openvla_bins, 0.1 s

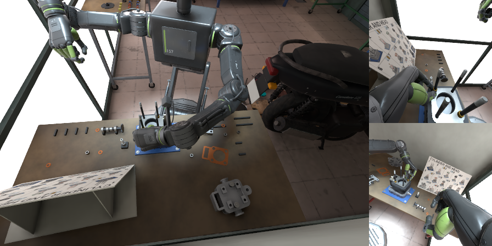R -360 -233 620, 22 51 83, 11 84 -54, 11, tips 18 28 106, 17 66 108, 6 44 74, -10 40 66, -22 39 60. L -153 28 643, -26 -10 96, 93 -28 22, 0, tips 15 -38 124, 16 -56 126, 7 -45 63, -10 -43 56, -22 -42 51. Base. Camera 1498, 3 -55 -83

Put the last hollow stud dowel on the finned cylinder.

128 128 128 128 128 128 30 128 128 128 128 128 128 128 128 128 128 128 128 128 128 128 128 128 128 128 128 128 0 128 130 128 128 126 128 128 128 128 128 128 128 128 128 128 128 128 128
